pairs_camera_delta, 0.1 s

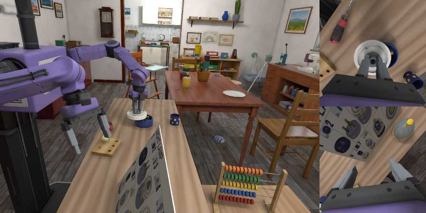R -201 104 596, 27 94 21, -65 33 -68, 94. L -130 17 1139, -13 87 47, 81 -18 56, 23. Base. Camera 1328, 5 -93 -37

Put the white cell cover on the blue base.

R: position x=+0 y=+0 z=+0 | L: position x=+31 y=+0 z=+24 rotation rx=+0.0 ry=+0.5 rz=+0.2 grip=-23
